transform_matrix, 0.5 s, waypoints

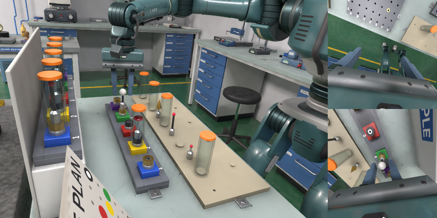R 556 -298 965, 0 0 -100, 94 -33 0, 33. L 371 250 1159, 0 0 -100, 0 -100 0, 110. Base. Camera 794 304 1213, -49 -76 -42, -86 51 8
right matrix: 0.329 0.944 0.002 0.556 0.944 -0.329 -0.003 -0.298 -0.002 0.002 -1.000 0.965; gripper: 0.033
left matrix: 1.000 0.001 0.000 0.371 0.001 -1.000 0.000 0.250 0.000 0.000 -1.000 1.159; gripper: 0.110
base: 0.000 0.000 0.000

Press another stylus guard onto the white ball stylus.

right matrix: 0.291 0.957 -0.006 0.517 0.957 -0.291 0.004 -0.272 0.002 -0.007 -1.000 1.014; gripper: 0.054
left matrix: 1.000 0.001 0.000 0.370 0.001 -1.000 0.000 0.251 0.000 0.000 -1.000 1.159
